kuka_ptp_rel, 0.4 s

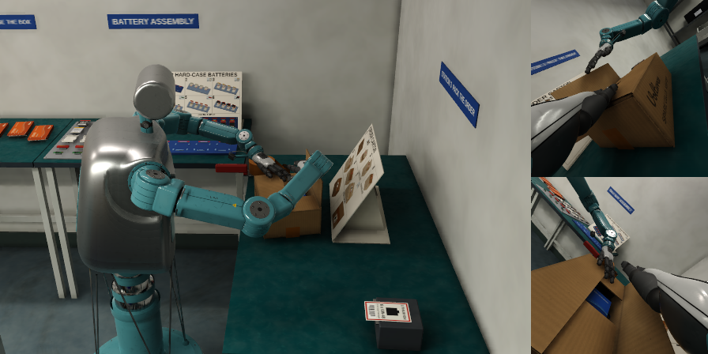R joints 82 20 -55 68 100 -68 -48, 605 -18 148, 4 29 -96, 10 95 29, 29, tips 55 104 74, 27 143 97, 4 153 103. L joints 68 61 -72 96 126 -34 -56, 545 197 49, 13 -41 -90, -48 77 -42, 28, tips 56 -104 74, 26 -141 99, 5 -153 102. Torso joints 222. Base. Camera 73 -1706 1066, 21 87 -45, 97 -24 -1

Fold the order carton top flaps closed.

R: PTP_REL {A1 4.11, A2 3.38, A3 -5.58, A4 12.70, A5 -14.36, A6 8.22, A7 35.13}
R: GRIP(28.8)
L: PTP_REL {A1 -0.37, A2 -0.35, A3 0.30, A4 -0.86, A5 0.88, A6 -0.97, A7 -0.75}
L: GRIP(25.1)
L: SET_index({index_x 0.4, index_y -1.1, index_z -1.0})
SET_torso({t1 -0.8})
